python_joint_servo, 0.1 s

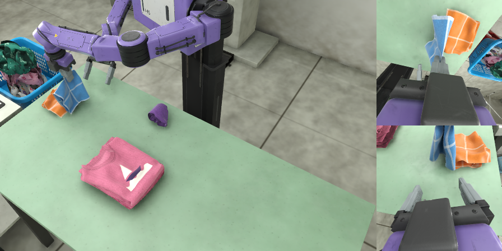R joints 134 137 -9 140 -163 -35 25, 351 -168 839, 71 39 -59, 49 -87 0, 94. L joints 88 -10 83 60 -51 -100 121, 470 -142 937, -11 -4 -99, 37 -93 0, 3. Torso joints 783. Base. Camera 802 919 1835, -43 -48 -76, -74 67 0
right.servo_j([2.336, 2.389, -0.164, 2.449, -2.853, -0.614, 0.442])
right.gripper.move(0.094)
left.servo_j([1.532, -0.167, 1.449, 1.053, -0.896, -1.741, 2.117])
left.gripper.move(0.003)
torso.move(0.783)
base.move(0.000, 0.000, 0.000)

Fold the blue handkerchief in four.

left.servo_j([1.528, -0.219, 1.445, 0.988, -0.900, -1.740, 2.091])
left.gripper.move(0.000)
